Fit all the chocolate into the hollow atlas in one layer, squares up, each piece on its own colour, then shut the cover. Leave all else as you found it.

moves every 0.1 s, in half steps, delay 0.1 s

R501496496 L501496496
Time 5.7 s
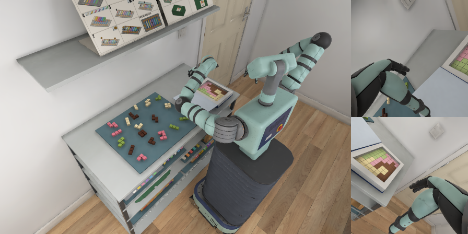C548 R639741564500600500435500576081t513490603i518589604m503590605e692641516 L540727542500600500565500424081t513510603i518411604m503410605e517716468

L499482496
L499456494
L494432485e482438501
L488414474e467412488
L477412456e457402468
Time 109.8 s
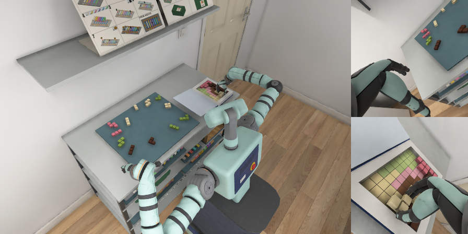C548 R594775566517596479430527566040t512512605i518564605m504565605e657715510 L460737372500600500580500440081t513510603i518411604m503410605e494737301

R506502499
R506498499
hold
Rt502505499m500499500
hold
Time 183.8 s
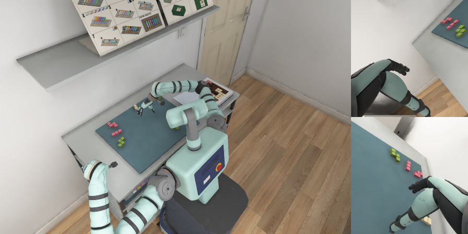C548 R455762491504600502406505466081t513492604i518586605m503586605e541733524 L415737371500600500580500440081t513510603i518411604m503410605e449737299

R407500448497476506500
R407500448499476506500
R409502448499476504500
R409504448497478504500
R415514453497480506500
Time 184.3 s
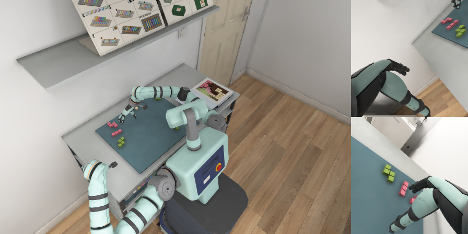C548 R430763477502600501415503447081t513492604i518586605m503586605e514736507 L415737371500600500580500440081t513510603i518411604m503410605e449737299

R426524459499482506500
R451530476499488504500
R477534490499494504500
R494520499
R502504502
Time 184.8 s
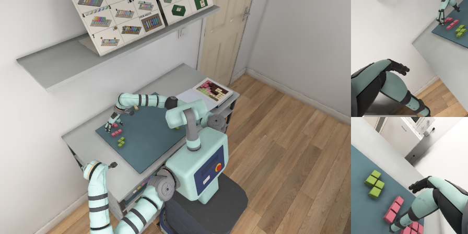C548 R415771469500600500422500437081t513492604i518586605m503586605e503740494 L415737371500600500580500439081t513510603i518411604m503410605e449737299

hold
hold
hold
hold
R506496503
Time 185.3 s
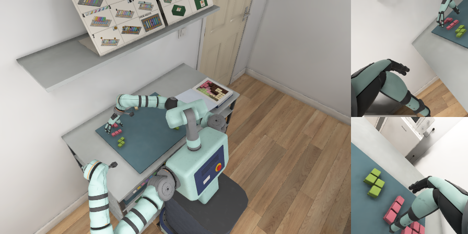C548 R415771469500600500422500437081t513492604i518586605m503586605e503740495 L415737371500600500580500439081t513510603i518411604m503410605e449737299

hold
hold
R504496501
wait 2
R506516499500498500500t500505500i500497500m500495500
R506534499i500497500
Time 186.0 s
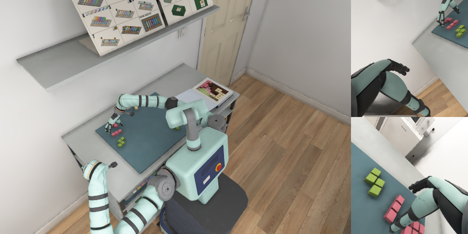C548 R416772469500600500422500437079t513493604i518584606m503585605e504741495 L415737371500600500580500439081t513510603i518411604m503410605e449737299

R504532499t500505500m500495500
R504524499i500501499
R504516499i500503498
R504508499i500504498
Rt500504501i500505499m500498500
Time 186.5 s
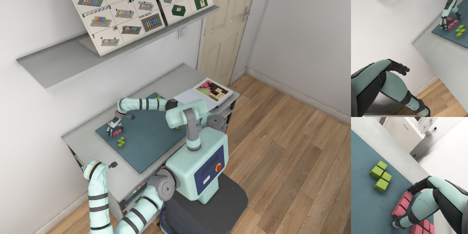C548 R416779469500600500423500437069t513498604i517579607m503581605e504745495 L415737371500600500580500439081t513510603i518411604m503410605e449737299

Rt500500501i500506498m501500500
Rt500502500i500502498m500498500
Rt500503500i500501499m500495500
Rt500502499i500501499
Rt500503499i500503498m500495500
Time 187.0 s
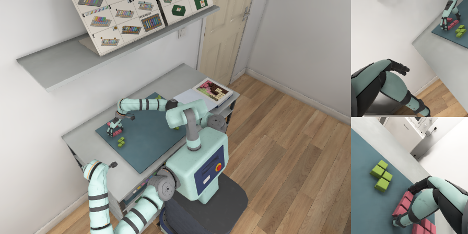C548 R416779469500600500423500437065t513501605i517580607m503577605e504745495 L415737371500600500580500439081t513510603i518411604m503410605e449737299

Rt500498500m500501500
Rt500502500i500507498m500499500
Rt500506501i500505499m500498500
hold
hold
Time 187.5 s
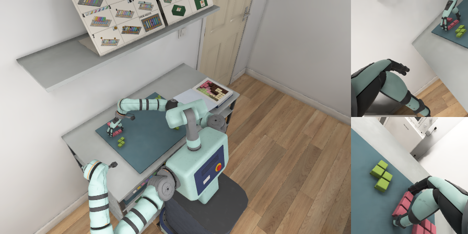C548 R416779469500600500423500437065t513503605i517583606m503577605e504745495 L415737371500600500580500439081t513510603i518411604m503410605e449737299

Rm500497500
Rt499503500
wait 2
R504470501
R510442504500502498500
R533430518500508498500
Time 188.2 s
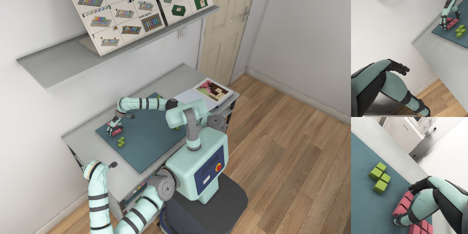C548 R416774469500600500422500437065t513503605i517584606m503577605e504742496 L415737371500600500580500439081t513510603i518411604m503410605e449737299

R557432534502514500500e545464560
R577448548502518498500
R590468554501522496500
R594484556501522496500
R596492559501522496500
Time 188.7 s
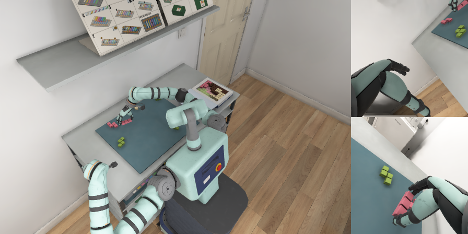C548 R437762482501600502412502452065t513503605i517584606m503577605e523736515 L415737371500600500580500439081t513510603i518411604m503410605e449737299

R596496559499522496500
R596496557499522496500
R596498557501524496500
R596498559501524496500
R596498559501522496500
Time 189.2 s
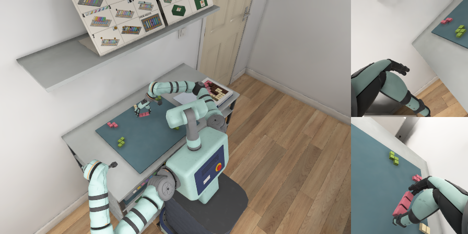C548 R465762499504600501403504475065t513503605i517584606m503577605e551733527 L415737371500600500580500439081t513510603i518411604m503410605e449737299

R596498559501522494500
R594498556499524494500
R594498558499524496500
R596498559501524496500
R596498559501522496500
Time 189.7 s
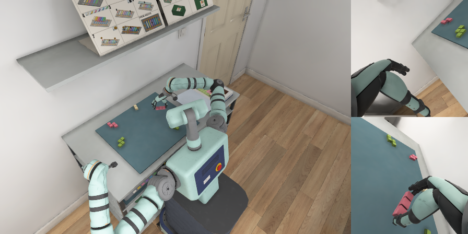C548 R489762513507600500400507495065t513503605i517584606m503577605e580728527 L415737371500600500580500439081t513510603i518411604m503410605e449737299

R596498557499522496500
R596498557499524496500
R594498558501524496500
R594498558501522496500
R594498556499522496500
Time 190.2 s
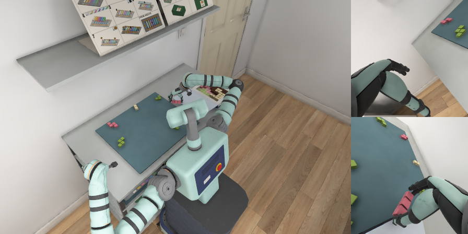C548 R517762530510600497402510518065t513503605i517584606m503577605e606718514 L415737371500600500580500439081t513510603i518411604m503410605e449737299

R594496556499524496500
R594496556501524496500
R592496556501522496500
R592498556499522496500e529482460
R592498556499524496500e524490468
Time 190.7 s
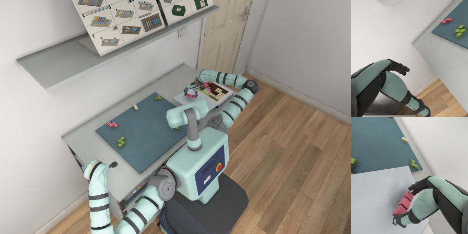C548 R541762544511599494408513537065t513503605i517584606m503577605e618708499 L415737371500600500580500439081t513510603i518411604m503410605e449737299

R594498556499524496500
R594498556499522496500
R592500556499522496500
R590506556501522496500
R585512551501520496500
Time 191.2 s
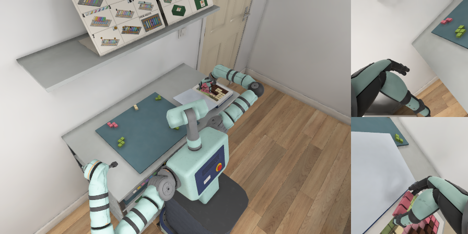C548 R567763560512599490419516556065t513503605i517584606m503577605e622706493 L415737371500600500580500439081t513510603i518411604m503410605e449737299

R576520545498518498500
R552528531500514498500
R526530515500508498500
R510518504
hold
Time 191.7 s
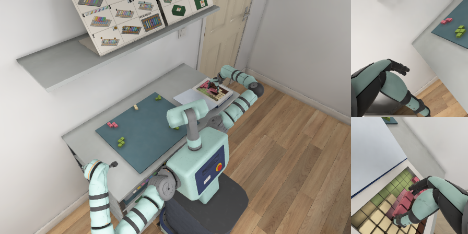C548 R579770567512599488426517565065t513503605i517584606m503577605e622707494 L415737371500600500580500439081t513510603i518411604m503410605e449737299

R500498498
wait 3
R498498498
R497498495
hold
hold
